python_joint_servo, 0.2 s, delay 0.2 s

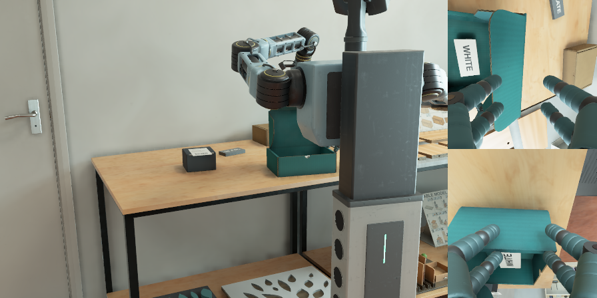R joints 63 52 -73 97 95 -69 -144, 484 -143 85, 0 47 -88, -100 -4 -2, 50, tips 19 -33 131, 19 33 131, -19 33 131, -19 -32 131. L joints 107 10 -89 76 -99 89 68, 569 -8 309, 43 3 -90, 90 3 43, 46, tips 18 31 131, 19 -31 131, -19 -31 131, -19 31 131. Torso joints 691. Base. Camera -1297 643 545, 96 -18 -23, -19 -98 -3
right.servo_j([1.108, 0.904, -1.279, 1.693, 1.660, -1.197, -2.509])
right.gripper.move(0.050)
right.move_thumb(0.019, -0.033, 0.131)
right.move_index(0.019, 0.033, 0.131)
right.move_middle(-0.019, 0.033, 0.131)
right.move_ring(-0.019, -0.032, 0.131)
left.servo_j([1.863, 0.168, -1.551, 1.324, -1.729, 1.551, 1.189])
left.gripper.move(0.046)
left.move_thumb(0.018, 0.031, 0.131)
left.move_index(0.019, -0.031, 0.131)
left.move_middle(-0.019, -0.031, 0.131)
left.move_ring(-0.019, 0.031, 0.131)
torso.move(0.691)
base.move(0.000, 0.000, 0.000)

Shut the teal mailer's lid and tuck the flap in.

right.servo_j([1.102, 0.881, -1.300, 1.670, 1.637, -1.200, -2.502])
right.move_index(0.019, 0.033, 0.132)
right.move_middle(-0.019, 0.032, 0.131)
right.move_ring(-0.019, -0.033, 0.132)
left.servo_j([1.861, 0.165, -1.555, 1.311, -1.737, 1.540, 1.182])
left.move_middle(-0.019, -0.032, 0.131)
torso.move(0.690)
